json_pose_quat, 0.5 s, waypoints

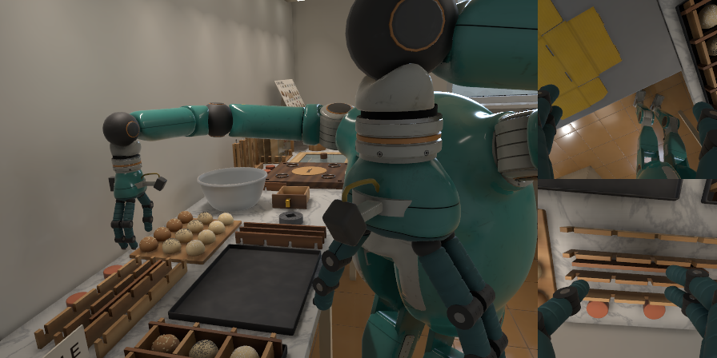R 552 -310 1002, -1 0 -100, 64 77 0, 75, tips 0 -47 145, 12 45 147, -12 45 147. L 478 351 1119, 0 1 -100, 21 -98 -1, 126, tips 0 75 145, 12 -74 147, -12 -74 147. Base. Camera 702 546 1327, -48 -84 -26, -86 51 -6
{"right": {"position": [0.552, -0.310, 1.002], "rotation": [0.005, -0.340, -0.940, 0.000], "gripper": 0.075, "thumb": [0.000, -0.047, 0.145], "index": [0.012, 0.045, 0.147], "middle": [-0.012, 0.045, 0.147]}, "left": {"position": [0.478, 0.351, 1.119], "rotation": [0.003, -0.994, -0.108, 0.001], "gripper": 0.126, "thumb": [0.000, 0.075, 0.145], "index": [0.012, -0.074, 0.147], "middle": [-0.012, -0.074, 0.147]}, "base": [0.000, 0.000, 0.000]}

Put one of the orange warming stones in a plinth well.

{"right": {"position": [0.598, -0.446, 0.937], "rotation": [0.006, -0.479, -0.878, 0.005], "gripper": 0.078, "thumb": [0.000, -0.048, 0.145], "index": [0.012, 0.047, 0.146], "middle": [-0.012, 0.047, 0.146]}}
